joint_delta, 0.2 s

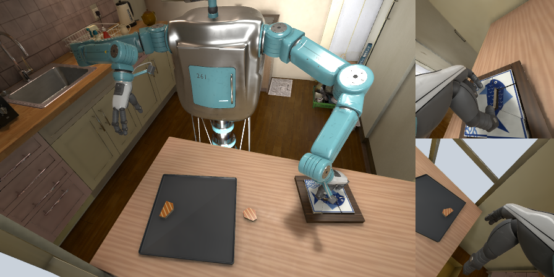R joints 94 59 -77 134 64 -89 73, 422 -211 293, 0 0 -100, 100 0 0, 96, tips 15 -12 123, 21 106 124, 4 106 125. L joints 78 57 -105 80 -111 95 -20, 407 493 44, 4 3 -100, 64 -77 0, 30, tips 16 -16 107, 16 -79 108, 6 -44 66. Torso joints 408. Base. Camera 884 254 765, -65 -26 -71, -28 95 -10

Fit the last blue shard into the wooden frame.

R500500500499500501499500 L511502471521488482538485t500498499i501505499m500501501 B500500500
